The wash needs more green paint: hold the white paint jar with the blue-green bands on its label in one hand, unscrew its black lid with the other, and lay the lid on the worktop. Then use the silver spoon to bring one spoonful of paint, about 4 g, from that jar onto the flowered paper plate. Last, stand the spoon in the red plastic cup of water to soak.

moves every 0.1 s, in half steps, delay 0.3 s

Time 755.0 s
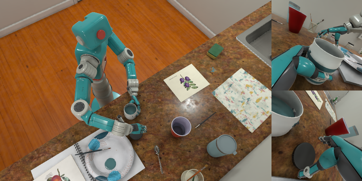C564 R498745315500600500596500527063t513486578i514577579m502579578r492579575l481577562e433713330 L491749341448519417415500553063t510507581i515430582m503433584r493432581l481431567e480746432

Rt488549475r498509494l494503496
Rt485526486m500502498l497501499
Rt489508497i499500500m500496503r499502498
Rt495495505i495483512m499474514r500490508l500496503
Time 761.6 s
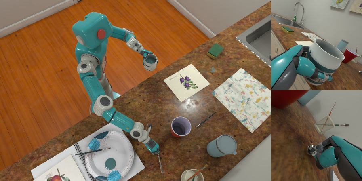C564 R525755291526594477571465438000t514529553i511532582m504529550r493527544l485526540e457715336 L518728407517519403401500483063t509508581i514431582m503433584r492432581l481431567e479753479

hold
hold
R495498510
R493498514
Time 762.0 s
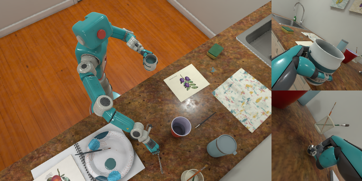C564 R525755291526594477571465438000t514529553i511532582m504529550r493527544l485526540e457715336 L518728407517519403401500483063t509508581i514431582m503433584r492432581l481431567e479753479

R490498522501502502500
R488498529i500499499 Lt502454496i500521503m500518499
R486498536501500502500
R483500539503500503500i500498499
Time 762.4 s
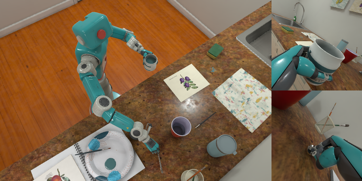C564 R524755293526594477571466438000t514529553i511532582m504529550r493527544l485526540e456715336 L518728407517519403401500483063t509508581i514431582m503433584r492432581l481431567e479753479

R480498544i500502501
R480498550503502503500
R478498554i500501500
R478500557503502503500i500497499
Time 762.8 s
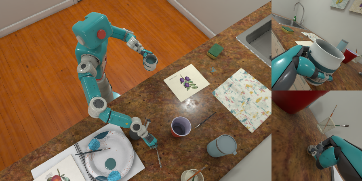C564 R522755300524595479571468437000t514529553i511532582m504529550r493527544l485526540e451713334 L518728407517519403401500483063t509508581i514431582m502433584r492432581l481431567e479753479

R479498558503504503500
R486498560501508502500i500499500
R493498559500510500500i500498499
R500498558500510500500i500499500
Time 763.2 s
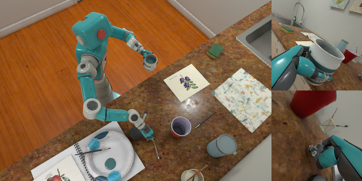C564 R517755311522595480571470436000t514529553i511533583m504529550r493527544l485526540e444713332 L518728407517519403401500483063t509508581i514431582m502433584r492432581l481431567e479753479

R509498559500512500500
R514500559499514498500
R520500557499514498500
R523498554499514498500
